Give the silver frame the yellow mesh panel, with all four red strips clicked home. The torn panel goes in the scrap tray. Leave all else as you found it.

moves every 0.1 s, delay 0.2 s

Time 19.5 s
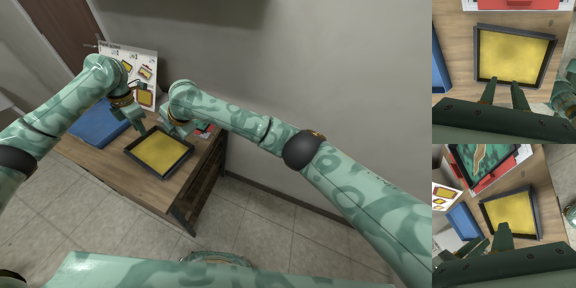C551 R460595341459585533567553448000e550564299 L430598344500600499578500438031e391564288

B522489510
B523489510
B524488511
B524488511
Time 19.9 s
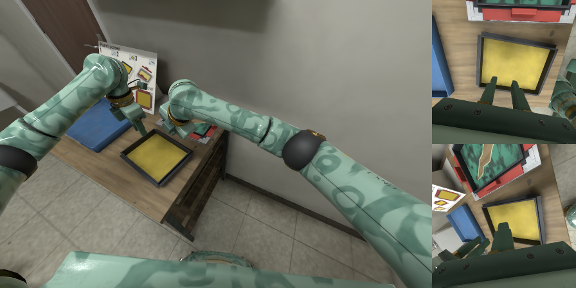C551 R460595341458585533567553448000e550564299 L430598345500600499578500438031e391564288

B525488512
B526488512
B527487512
B527487512
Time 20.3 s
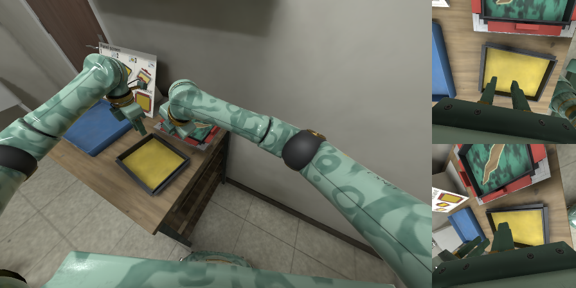C551 R460595341458585533567553448000e550564300 L429598345500600499578500438031e391564289

B527487512
B527487512
B527487512
B526487512
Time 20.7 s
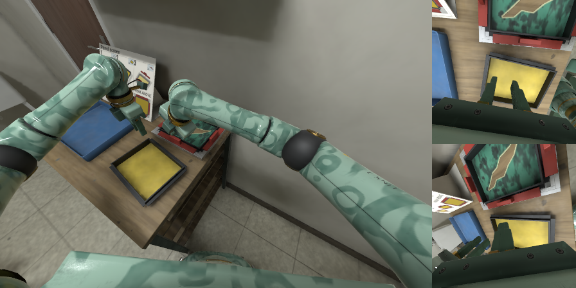C551 R460595341458585533567553448000e550564298 L430598345500600499578500438031e391564288

B526487512
B526488512
B525488511
B523489511
